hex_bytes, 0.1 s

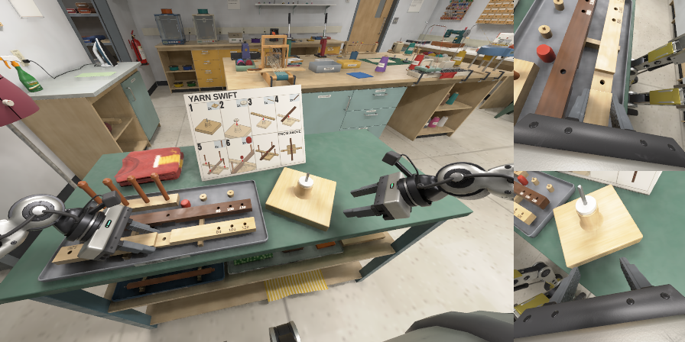R 266 386 289, -52 78 35, 57 0 82, 72. L -272 432 202, 62 78 11, 18 0 -98, 36. Base. Head -13 43. Camera 462, 0 68 74, 100 0 0

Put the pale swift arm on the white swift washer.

80080080080080080057D8188007E3800800800C49800800800800800
